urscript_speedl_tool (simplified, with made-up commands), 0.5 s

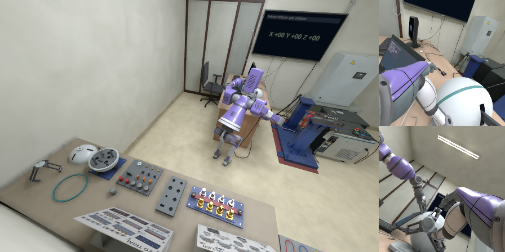R 1015 917 1761, 14 26 95, 4 -96 26, 61, tips 15 9 124, 24 85 125, 6 85 125, -10 40 66. L 1042 845 2062, 62 71 -34, -48 0 -88, 96, tips 15 36 107, 21 -130 107, 4 -130 108, -13 -131 105. Base. Camera 1000, 3 63 78, 100 -6 0

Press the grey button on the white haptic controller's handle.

right: speedl(in_tool([0.000, 0.002, 0.076, -0.02, -0.02, 0.01]), a=5)
right: rq_move(109)
right: set_thumb([0.000, 0.003, 0.000])
right: set_index([0.000, -0.002, 0.000])
right: set_middle([0.000, -0.002, 0.000])
right: set_ring([0.000, 0.000, 0.000])
left: speedl(in_tool([0.000, -0.002, 0.089, -0.01, 0.00, 0.01]), a=5)
left: rq_move(0)
left: set_thumb([0.001, -0.003, 0.003])
left: set_index([0.000, 0.003, 0.002])
left: set_middle([0.001, 0.003, 0.003])
left: set_ring([0.000, 0.003, 0.002])
set_base([0.000, 0.000, 0.000])
